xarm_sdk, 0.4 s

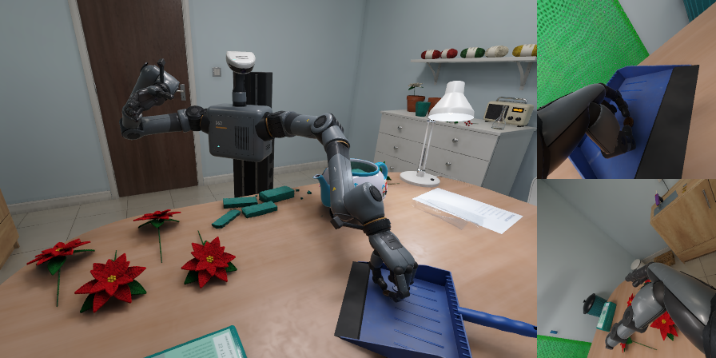R 544 -55 376, 57 81 -15, 77 -59 -25, 96, tips 17 -13 122, 29 106 124, 6 107 125, -18 107 121. L 683 681 12, 15 13 -98, -70 -69 -19, 7, tips 17 -29 107, 25 -61 109, 6 -44 65, -13 -42 58. Camera 1214 577 477, -87 -32 -38, -35 94 2
right.set_servo_cartesian([543.7, -55.3, 376.0, -121.2, -72.8, -5.0])
right.set_gripper_position(850)
right.move_thumb(16.9, -12.7, 121.9)
right.move_index(29.1, 105.9, 123.5)
right.move_middle(5.6, 107.0, 124.6)
right.move_ring(-18.0, 106.8, 121.1)
left.set_servo_cartesian([682.7, 680.8, 11.7, -168.9, -0.6, -45.5])
left.set_gripper_position(62)
left.move_thumb(17.2, -28.9, 107.5)
left.move_index(25.2, -60.7, 109.0)
left.move_middle(5.6, -44.1, 65.2)
left.move_ring(-13.5, -42.2, 57.9)

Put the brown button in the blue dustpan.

right.set_servo_cartesian([543.1, -55.0, 376.4, -121.1, -72.8, -5.1])
left.set_servo_cartesian([681.7, 681.0, 4.4, -169.4, -0.1, -45.3])
left.set_gripper_position(0)
left.move_thumb(17.9, -32.0, 106.2)
left.move_index(24.3, -57.1, 107.4)
left.move_middle(5.6, -44.1, 65.9)
left.move_ring(-13.4, -42.2, 57.8)
